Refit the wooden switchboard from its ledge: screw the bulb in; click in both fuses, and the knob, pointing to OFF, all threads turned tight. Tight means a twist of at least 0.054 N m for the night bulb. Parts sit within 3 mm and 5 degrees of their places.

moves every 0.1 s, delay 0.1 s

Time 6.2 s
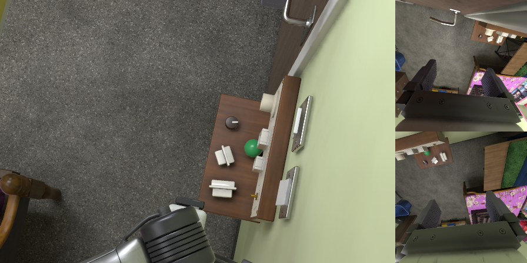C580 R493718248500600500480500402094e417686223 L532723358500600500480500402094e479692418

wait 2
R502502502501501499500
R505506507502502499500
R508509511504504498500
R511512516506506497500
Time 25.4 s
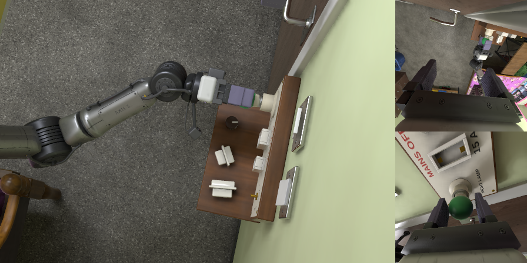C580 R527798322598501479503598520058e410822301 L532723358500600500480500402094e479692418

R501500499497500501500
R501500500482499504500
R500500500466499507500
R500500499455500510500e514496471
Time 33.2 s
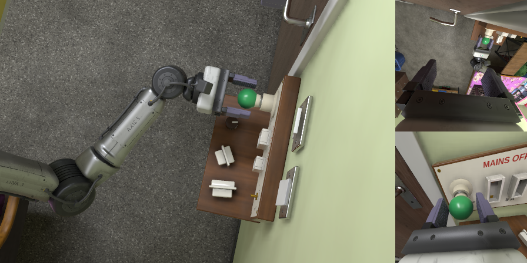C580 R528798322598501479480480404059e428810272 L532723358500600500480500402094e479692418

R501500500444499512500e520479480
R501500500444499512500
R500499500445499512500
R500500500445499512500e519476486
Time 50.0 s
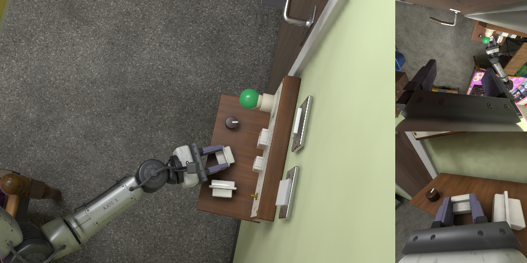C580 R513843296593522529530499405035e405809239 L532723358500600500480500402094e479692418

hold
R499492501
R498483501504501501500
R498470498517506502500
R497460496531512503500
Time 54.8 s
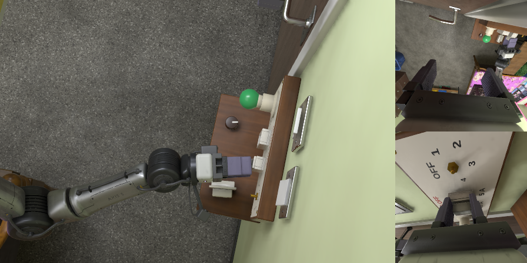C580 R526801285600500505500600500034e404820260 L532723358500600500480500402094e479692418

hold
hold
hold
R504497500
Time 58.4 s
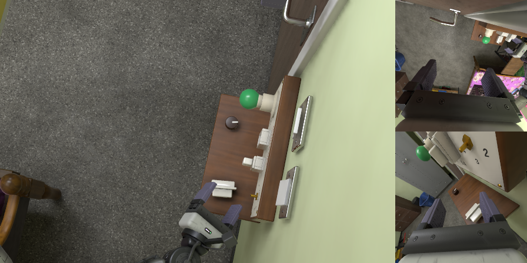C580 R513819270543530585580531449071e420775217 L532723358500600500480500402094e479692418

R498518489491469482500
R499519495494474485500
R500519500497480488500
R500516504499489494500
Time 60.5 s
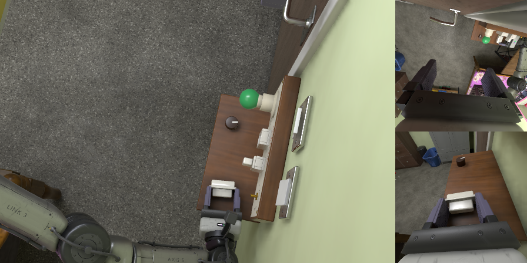C580 R513842276508534594600500492055e440785246 L532723358500600500480500402094e479692418

hold
R500500500
hold
hold
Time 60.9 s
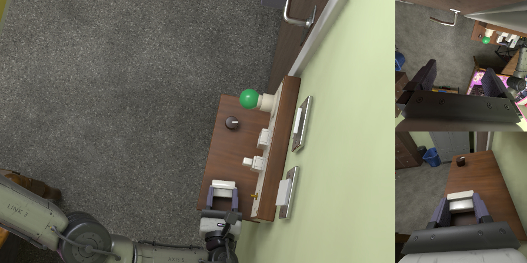C580 R513843275508534594600500492047e440786246 L532723358500600500480500402094e479692418

hold
R500496500
R499491500500501500500
R498485501501504502500
R498480503502508505500
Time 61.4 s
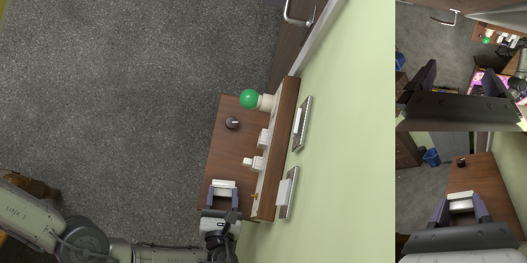C580 R513840276509534594600500491047e437784240 L532723358500600500480500402094e479692418

R499476507503516510500
R500474512505523515500
R501474515509528518500
R502476516513531520500
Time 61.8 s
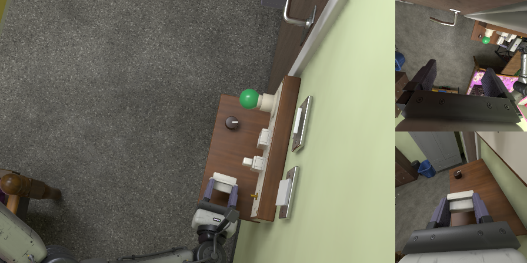C580 R513830280528532590592519465047e425781224 L532723358500600500480500402094e479692418

R503478517516532520500
R503479516518532519500
R503481515521531517500
R503481515524531516500
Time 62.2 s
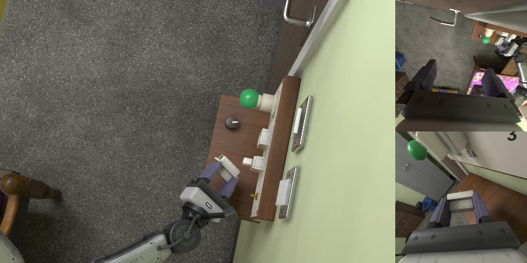C580 R514820287561524576556555438047e416781218 L532723358500600500480500402094e479692418

R503481516526530514500
R504481516527529511500
R504481516529528508500
R503480517530527506500
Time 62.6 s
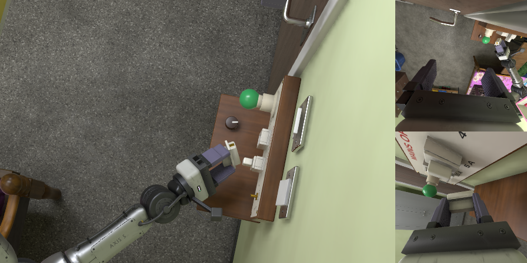C580 R515812294585514550515586451047e407800229 L532723358500600500480500402094e479692418

R505479517530525504500e481559570
R508478517529523501500e488550578
R511483512522518499500e496534569
R513489507514511499500e502518550
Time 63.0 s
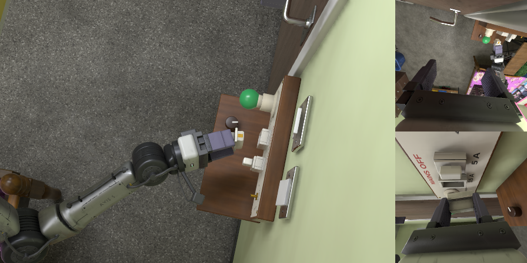C580 R518803301598503521499600491047e401820258 L532723358500600500480500402094e479692418

R513494501507505499500e506506527
R511497499e507500510
R506499499e505499502
Re502500500
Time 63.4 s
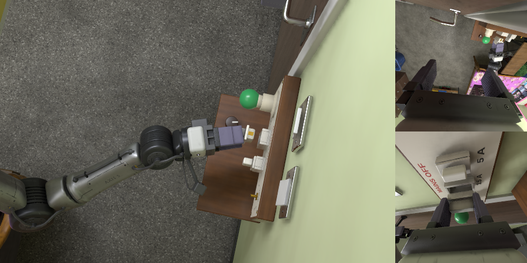C580 R522800302599500514500600500047e404821265 L532723358500600500480500402094e479692418

hold
hold
hold
R502500499
R504501498501499499500
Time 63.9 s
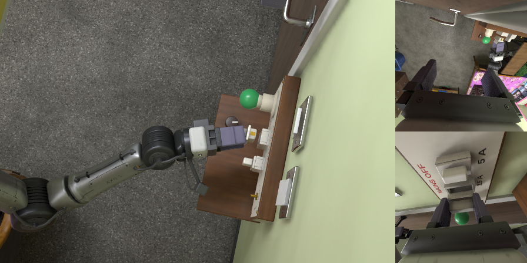C580 R523800302599500514500600499047e404821265 L532723358500600500480500402094e479692418

R505500498
R505500498
R504499499
R505499499
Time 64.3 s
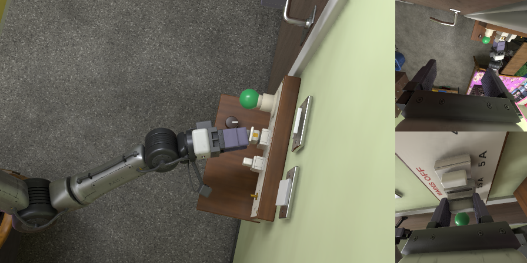C580 R525801301599499515501600500047e405821265 L532723358500600500480500402094e479692418

R506500499
R507500499
hold
hold
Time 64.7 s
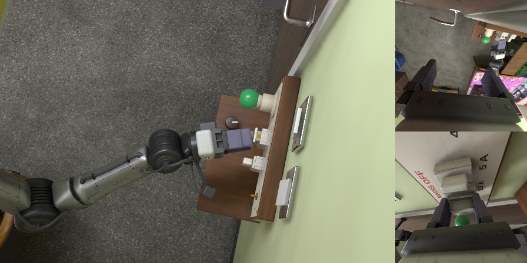C580 R526801300599499515501600500047e407820265 L532723358500600500480500402094e479692418

hold
hold
hold
R504500500
R507500499
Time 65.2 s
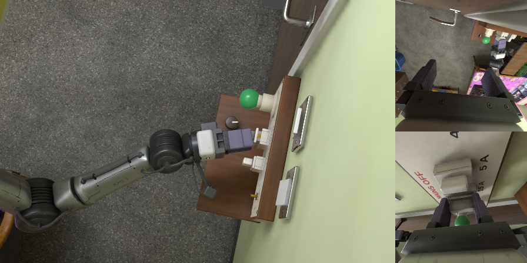C580 R527801300599499515501600500047e407820265 L532723358500600500480500402094e479692418

R508499499
R509499499
R511499498
R513499498
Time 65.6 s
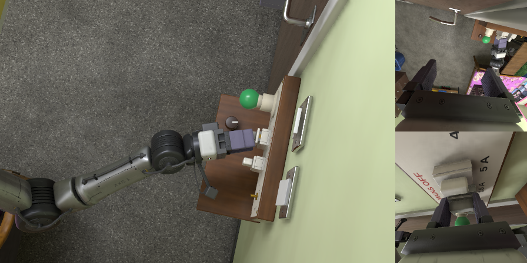C580 R528801300599499515501600500047e409820265 L531724358500600500480500402094e479692418

R514499498
R514500498500500500500
R516500497
R519500496
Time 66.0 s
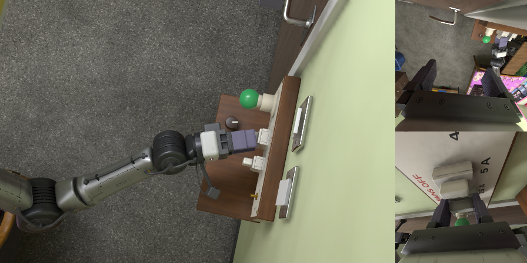C580 R529801300599499516501600500047e410819264 L531724358500600500480500402094e479692418

R521500496
R523500495
R507497499500500500500
R507498499500501500500
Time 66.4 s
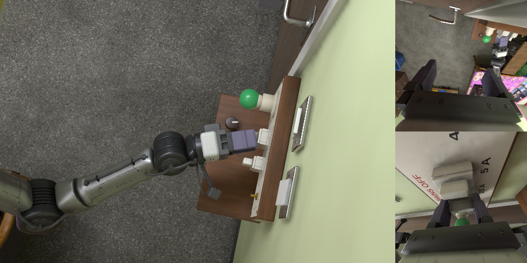C580 R529801300599499517501600501047e409819264 L531724358499600500480500402094e479692418

hold
hold
hold
hold
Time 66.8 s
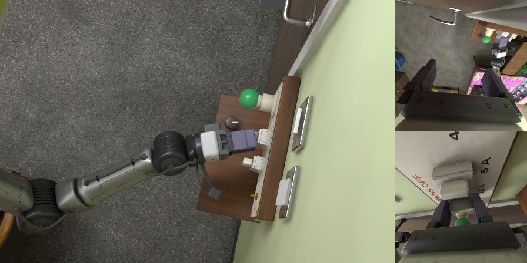C580 R529801300599499516501600501047e409819264 L532724358500600500480500402094e479692418

R504500500500501500500
R502500500
R501500501
hold
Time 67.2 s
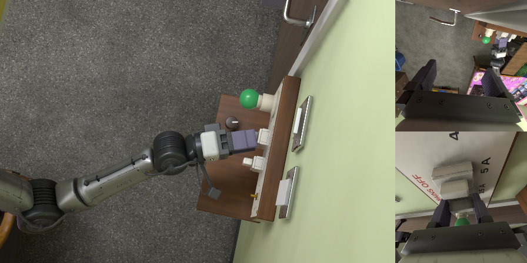C580 R529801300599499516501600501047e409820264 L532723358500600500480500402094e479692418

hold
R500500500500500500500
hold
hold
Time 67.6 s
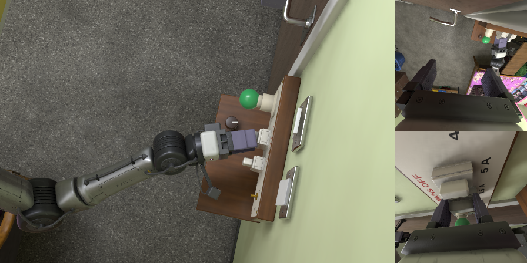C580 R529801300599499516500600501047e409820265 L532723358500600500480500402094e479692418

hold
R500500500500500500515
hold
hold
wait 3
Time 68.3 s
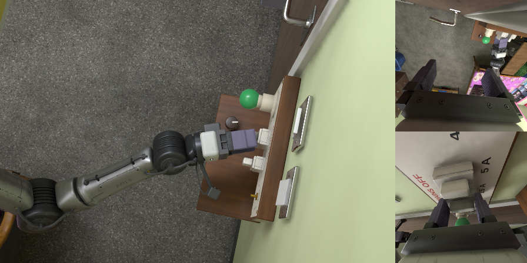C580 R529801300599499516500600500062e408820265 L532723358500600500480500402094e479692418

hold
hold
R493500500
R486500501499501501500
R479504504494501504500
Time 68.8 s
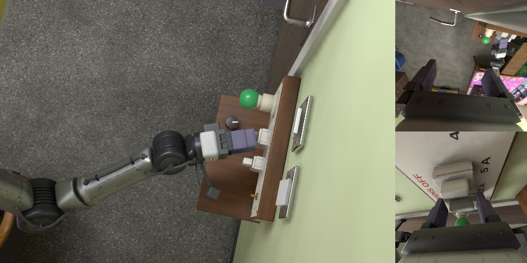C580 R527800300599500516500600500062e406821264 L532723358500600500480500402094e479692418

R477509507488500507500
R483515511479498512500
R491519514471496518493e522479469
R497520515467494520500e534472470
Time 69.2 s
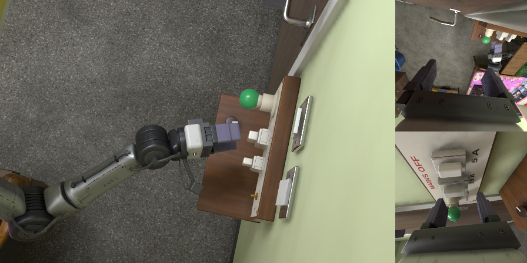C580 R518806304597518515486596476062e407817255 L532723358500600500480500402094e479692418

R499521514466491521500
R499521513468488522500
R500519513470485523500
R501519512471482523500
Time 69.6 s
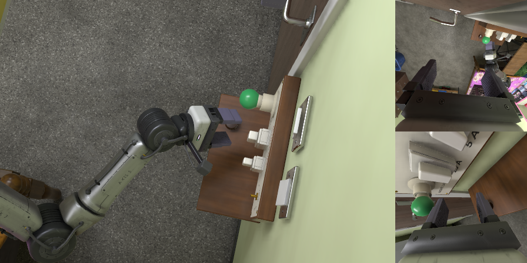C580 R518815310584554510467564431055e424804249 L532723358500600500480500402094e479692418

R501519512473480523500
R500520512475478523500e536470509
R500520512478477523500
R501522510482477522500
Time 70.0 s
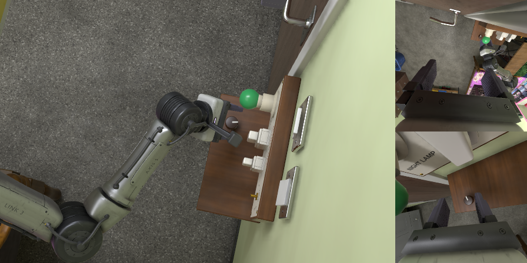C580 R518823315557582505479520404055e440791253 L532723358500600500480500402094e479692418

R502524509486479520500
R502521506491487513500
R503516502496494506500
R501509500
